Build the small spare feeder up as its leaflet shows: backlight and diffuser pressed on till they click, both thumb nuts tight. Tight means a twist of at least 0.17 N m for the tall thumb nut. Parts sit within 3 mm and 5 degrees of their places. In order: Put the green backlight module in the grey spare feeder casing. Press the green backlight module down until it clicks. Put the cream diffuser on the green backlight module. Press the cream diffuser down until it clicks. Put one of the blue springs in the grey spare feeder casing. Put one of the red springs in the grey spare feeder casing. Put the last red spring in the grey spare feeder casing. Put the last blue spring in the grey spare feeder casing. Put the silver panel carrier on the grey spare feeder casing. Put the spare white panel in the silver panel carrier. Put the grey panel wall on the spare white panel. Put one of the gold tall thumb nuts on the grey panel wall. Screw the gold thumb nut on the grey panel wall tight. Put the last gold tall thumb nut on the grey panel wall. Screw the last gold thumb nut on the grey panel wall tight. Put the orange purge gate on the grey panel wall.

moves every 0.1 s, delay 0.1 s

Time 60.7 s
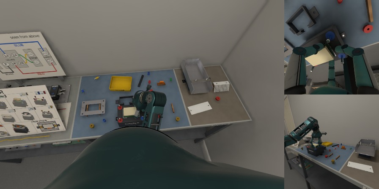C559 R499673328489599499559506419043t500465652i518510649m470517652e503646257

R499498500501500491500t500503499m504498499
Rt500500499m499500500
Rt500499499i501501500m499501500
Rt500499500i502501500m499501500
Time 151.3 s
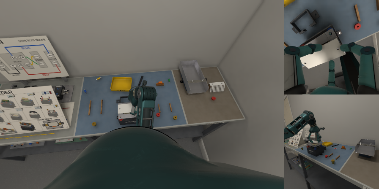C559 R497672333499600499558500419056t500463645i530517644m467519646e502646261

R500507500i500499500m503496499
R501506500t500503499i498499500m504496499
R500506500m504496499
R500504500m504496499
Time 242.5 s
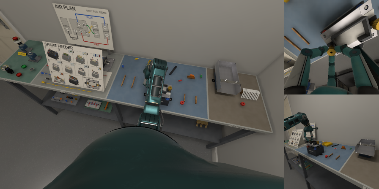C559 R516670372496600499519500402021t500480653i516509652m484509652e510632293

Ri493494496m503498498
R500499499500500500500t500507497i492493495m504497498
Rt500504499i496496498m502498499
Rt500500501i500500501m501500500
Rt500499500i501501500m499501500
Rt500499500i501501500m498501500
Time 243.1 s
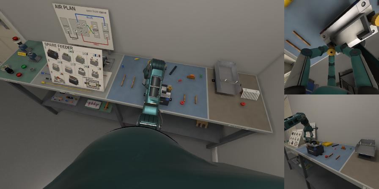C559 R515670372497600500515500401022t500480653i517510653m484509652e509632293

Rt500498499i502501499m498501500
Rt500498499i502501499m497502500
Rt500498499i502501500
Rt500499500i502501500m498501500
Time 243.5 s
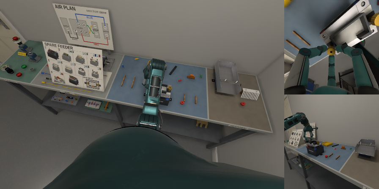C559 R515670372497600500515500401027t500477652i519511652m482511652e509632293

R500501500500488500500
R500501500500467499500m499501500
R500501501501452498500
R500501502502446499500
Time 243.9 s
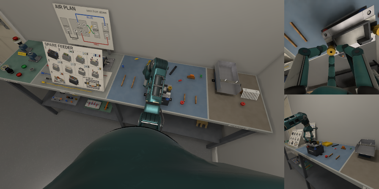C559 R516670372499600499543499410030t500476652i520512652m480511652e510632294

R500501502501445499500
R500500502500444500500
R500500501500445500500t500505500i496498500m503498500
R500500500500445500500
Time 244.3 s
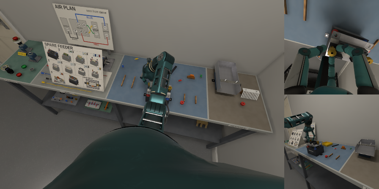C559 R515670372500600500595499467030t500476653i520512652m480512652e515624302

R499499500500455501500t500505500i496498500m503498500
R499499501500473501500t500505500i496498500m503498500
R500500500500501500500i500500499m504498500
R500500500500531499500t500503498i495497497m504497498
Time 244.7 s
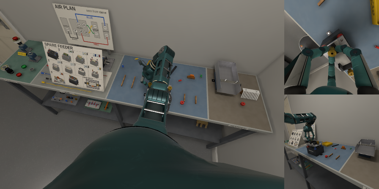C559 R515670372500600500598500519022t500482653i517510653m482510653e517614311

R501500500500550500500t500506496i490494495m509495495
R501500499500556500500t500510495i486492493m512493493
R500500499500557500500t500510495i486492493m512493493
R500500499501557500500
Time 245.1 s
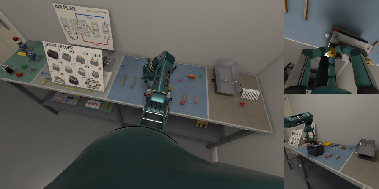C559 R515670372500600499588499453019t500483652i516509652m484509652e515623303

R500499499501557500500
R500499499501557500500m511494494
R499499499501547500500t500505498i493496497m506497497
R499499499500528499500t500501500i500500501m500500501
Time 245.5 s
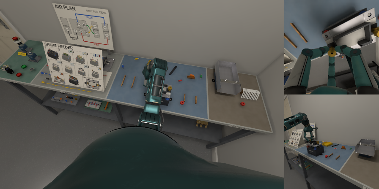C559 R515670372499600500527500404019t500483652i516509652m485509651e510632294

R499499499500511499500t500499500i501500500m499500500
R500500499500503499500t500499500i501501500m499501500
R500500499t500498499i501501499m498501499
Rt500498499i502501499m497501499
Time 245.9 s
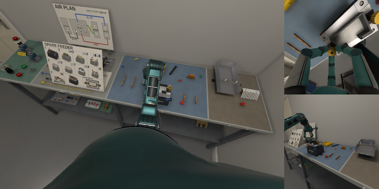C559 R515670372500600500510500401023t500481653i518511653m483510652e508633292

Rm499501500
R500500500500488500500i501500500
R500500500499466500500t500498501m499501501
R501500500499450500500i501500501
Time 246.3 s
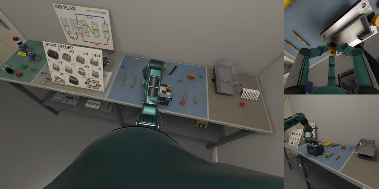C559 R515670372500600500522500402027t500479652i520511652m481511652e508633293

R501500501500444500500
R500500501500443501500t500499500m499501500
R500500501500443501500t500499500
R500500500500443501500t500505500i496497500m504498500
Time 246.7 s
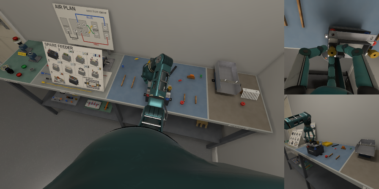C559 R515670372500600499585499448030t500477652i520512653m480511652e513627299

R500500500500443500500t500505500m503498500
R500499501500454501500t500505500i495497500m504498500
R499499501500473501500t500505500i500500499m504498501
R500499500500501500500t500502499i497498498m502499499
